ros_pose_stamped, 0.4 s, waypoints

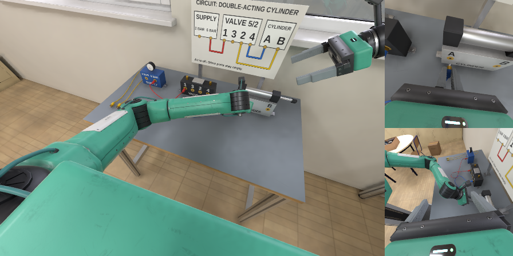R 590 -127 343, -5 82 -56, 100 4 -4, 110. L 709 -9 56, 70 -4 -71, -6 -100 0, 12. Base. Camera 127 23 569, 58 20 -79, 33 -95 0
right_pose: {position: {x: 0.5900, y: -0.1274, z: 0.3429}, orientation: {x: -0.619, y: -0.632, z: -0.311, w: 0.348}}
right_gripper: {position: 0.1100}
left_pose: {position: {x: 0.7094, y: -0.0094, z: 0.0557}, orientation: {x: 0.925, y: -0.028, z: 0.378, w: 0.013}}
left_gripper: {position: 0.0118}
base: {forward: 0.0000, left: 0.0000, turn_left: 0.000}

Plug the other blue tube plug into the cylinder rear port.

right_pose: {position: {x: 0.5900, y: -0.1273, z: 0.3428}, orientation: {x: -0.619, y: -0.632, z: -0.311, w: 0.348}}
left_pose: {position: {x: 0.7177, y: -0.0108, z: 0.0543}, orientation: {x: 0.926, y: -0.020, z: 0.378, w: 0.009}}
left_gripper: {position: 0.0000}
base: {forward: 0.0001, left: 0.0000, turn_left: 0.000}
